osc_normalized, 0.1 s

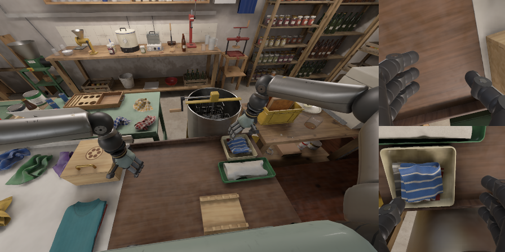R 566 -354 216, 0 5 -100, -6 100 5, 98, tips 0 -58 145, 23 57 147, 0 57 147, -23 57 147. L 441 249 175, -1 2 -100, 38 93 2, 60, tips 0 40 145, 23 -37 147, 0 -37 147, -23 -38 147. Base. Camera 135 -9 776, 68 -8 -73, -11 -99 0

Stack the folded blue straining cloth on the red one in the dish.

[-0.069, 0.034, 0.024, -0.008, 0.003, 0.025, -0.58, 0.000, 0.000, 0.000, 0.000, 0.000, 0.000, 0.000, 0.000, 0.000, 0.000, 0.000, 0.000, 0.000, 0.000, 0.000, 0.000, 0.000, 0.000, 0.05, 0.000, 0.000, 0.000, 0.000, 0.000, 0.000, 0.000, 0.000, 0.000, 0.000, 0.000, 0.000, 0.000, 0.000, 0.000]
